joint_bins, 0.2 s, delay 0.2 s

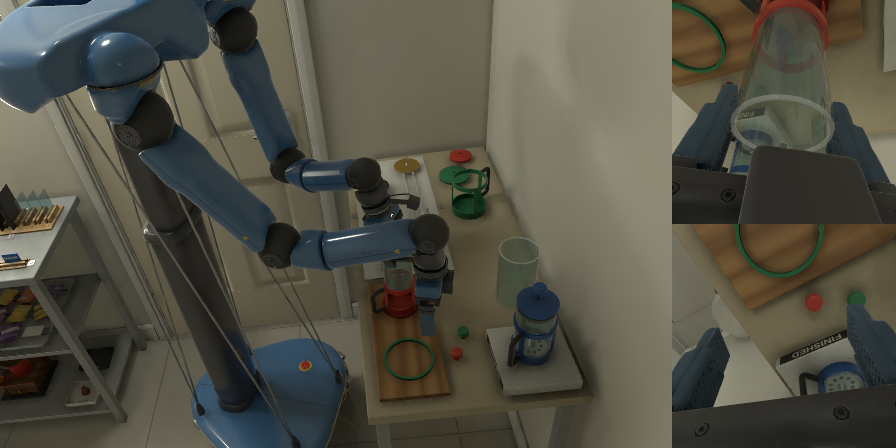R joints -2 30 77 0 -107 2, 608 -197 192, 0 0 -100, 0 100 0, 94. L joints -33 13 102 -6 -99 -162, 500 -26 197, 29 -7 -96, 22 98 0, 72. Torso joints 845. Base. Camera 741 -1016 1136, -28 72 -63, 96 26 -12

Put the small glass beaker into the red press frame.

128 128 128 128 128 128 255 128 125 114 128 144 130 167 128 128 128 128
